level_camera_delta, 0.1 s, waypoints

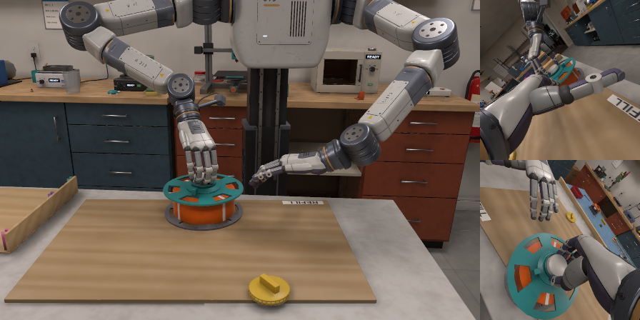R -86 372 948, -1 100 -2, 47 -2 -88, 47, tips 15 16 124, 21 78 126, 4 77 125, -12 70 121, -28 73 109. L 104 400 907, -36 93 10, 89 37 -24, 82, tips 120 -12 55, 21 -108 123, 1 -110 125, -13 -120 116, -34 -118 92. Base. Camera 1280, 0 33 94, 100 -1 0

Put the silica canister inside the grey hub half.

R500502501503500499507t500496500i500504500m500505500r500505500l500505500 L500500500500499500501t500500500i501498499m500500500r500501500 B500501500
